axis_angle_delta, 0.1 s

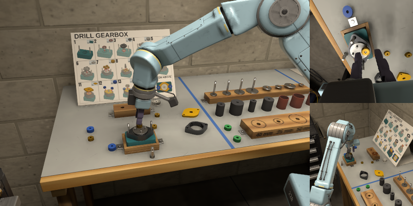R 656 -106 92, 15 5 -99, 31 -95 0, 27. Base. Camera 505 486 506, 15 -85 -50, -98 -18 1

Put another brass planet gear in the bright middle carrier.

position: 3.0 0.5 2.0; rotation: 0.06 -0.25 -0.97 5.2; gripper: 2.8
base: 0.0 0.0 0.0
